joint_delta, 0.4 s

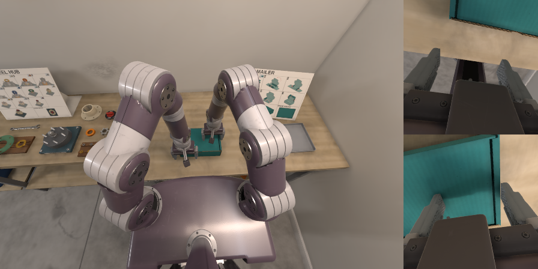R joints -16 40 23 102 -6 15 24, 417 -92 937, 2 -2 -100, -3 -100 2, 92. L joints -29 25 24 126 -2 6 30, 296 59 980, -1 1 -100, -2 -100 -1, 94. Torso joints 824. Base. Camera 8 -5 1683, 50 -3 -86, -6 -100 0

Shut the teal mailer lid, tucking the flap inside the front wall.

R514416495563487532495501 L524434469534507562468500 B500500500
